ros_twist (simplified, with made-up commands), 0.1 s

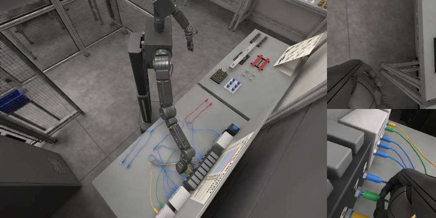R 230 -752 51, 38 -13 -91, -79 -55 -25, 0, tips 14 33 91, 16 44 92, 5 38 53, -8 36 47, -18 35 43. L 372 346 135, 9 -93 -35, -30 -36 88, 9, tips 14 -24 90, 15 -55 91, 6 -36 62, -8 -34 55, -18 -33 50. Base. Camera 61 -844 1160, 2 46 -89, 100 0 2

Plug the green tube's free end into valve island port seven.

right_twist: {linear: {x: 0.003, y: -0.002, z: 0.004}, angular: {x: 0.00, y: 0.00, z: 0.00}}
right_gripper: {position: 0.000}
right_thumb: {thumb_x: 0.000, thumb_y: 0.000, thumb_z: 0.000}
right_index: {index_x: 0.000, index_y: 0.000, index_z: 0.000}
right_middle: {middle_x: 0.000, middle_y: 0.000, middle_z: 0.000}
right_ring: {ring_x: 0.000, ring_y: 0.000, ring_z: 0.000}
right_little: {little_x: 0.000, little_y: 0.000, little_z: 0.000}
left_twist: {linear: {x: 0.000, y: 0.000, z: 0.000}, angular: {x: 0.00, y: 0.00, z: 0.00}}
left_gripper: {position: 0.010}
left_thumb: {thumb_x: 0.000, thumb_y: 0.000, thumb_z: 0.000}
left_index: {index_x: 0.000, index_y: 0.000, index_z: 0.000}
left_middle: {middle_x: 0.000, middle_y: 0.000, middle_z: 0.000}
left_ring: {ring_x: 0.000, ring_y: 0.000, ring_z: 0.000}
left_little: {little_x: 0.000, little_y: 0.000, little_z: 0.000}
cmd_vel: {linear: {x: 0.000, y: 0.000}, angular: {z: 0.00}}
